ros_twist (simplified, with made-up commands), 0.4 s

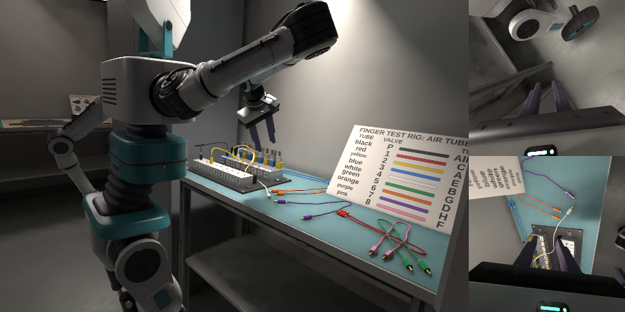R 413 -146 1046, 53 25 -81, -85 21 -49, 49. L 63 372 513, 49 -19 -85, -77 36 -52, 30. Base. Camera -250 -860 1207, 58 78 -21, 81 -59 5

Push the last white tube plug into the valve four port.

right_twist: {linear: {x: -0.020, y: -0.099, z: -0.032}, angular: {x: -0.65, y: 0.29, z: -0.01}}
right_gripper: {position: 0.050}
left_twist: {linear: {x: 0.000, y: 0.000, z: 0.000}, angular: {x: 0.00, y: 0.00, z: 0.00}}
left_gripper: {position: 0.030}
cmd_vel: {linear: {x: 0.000, y: 0.000}, angular: {z: 0.000}}
